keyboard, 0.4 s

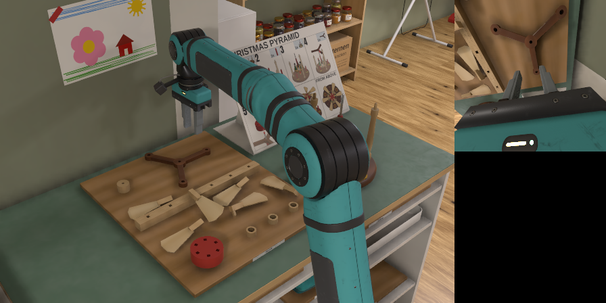R -93 722 1233, 0 100 -1, -65 1 76, 37. Camera 848, 0 55 84, 100 0 0

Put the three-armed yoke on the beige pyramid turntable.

> a6 f43
